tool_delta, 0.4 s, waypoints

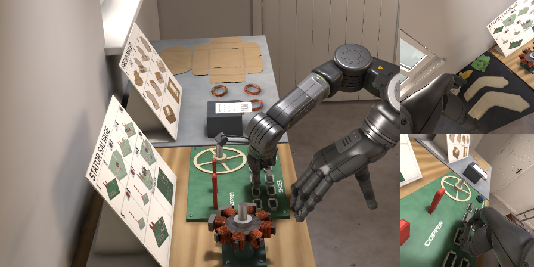R 99 886 1456, 0 100 0, 2 0 100, 18, tips 14 25 124, 14 70 125, 6 45 62, -10 43 56, -22 42 51. L 183 579 865, 0 100 0, 100 0 2, 96, tips 15 12 123, 21 -106 124, 4 -106 125, -13 -107 122, -28 -104 102. Base. Camera 939, -2 45 89, 100 5 0

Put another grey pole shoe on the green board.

R500499514500501501484t501516496i503482495m500500500r500499500l501499500 L500500500 B500500500
